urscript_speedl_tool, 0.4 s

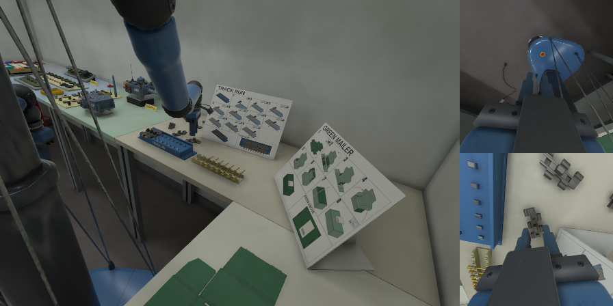R -143 492 1061, 0 100 0, 14 0 99, 28. L -592 459 646, 0 100 0, 100 0 -7, 17. Base. Camera 547, 5 49 87, 100 -9 0

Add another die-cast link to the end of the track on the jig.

speedl(in_tool([0.000, -0.006, 0.036, 0.00, -0.02, -0.03]), a=5) # right
rq_move(178) # right
speedl(in_tool([0.000, 0.000, 0.000, 0.00, 0.00, 0.00]), a=5) # left
rq_move(209) # left
set_base([0.000, 0.000, 0.000])
